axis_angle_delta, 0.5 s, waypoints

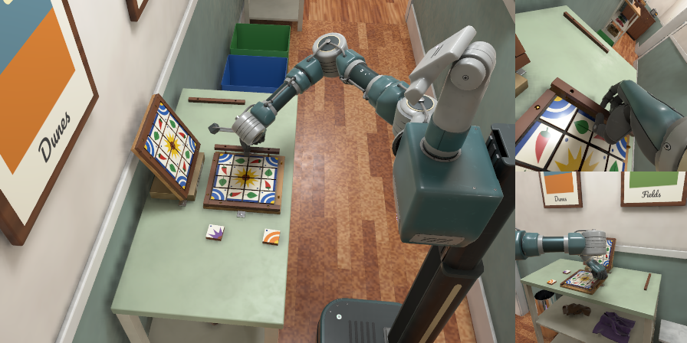R 492 -347 34, 0 0 -100, 0 -100 0, 4, tips 18 33 106, 18 60 108, 7 45 63, -10 43 56, -22 42 51. Base. Camera 357 698 1105, 7 -67 -74, -100 -9 0

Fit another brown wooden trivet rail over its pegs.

position: 0.0 -0.1 -0.9; rotation: -0.55 0.80 0.26 1.9; gripper: 0.0; thumb: 0.0 0.4 -0.2; index: 0.1 -0.7 -0.4; middle: 0.0 0.0 0.0; ring: 0.0 0.0 0.0; little: 0.1 -0.1 0.1
base: 0.0 0.0 0.0
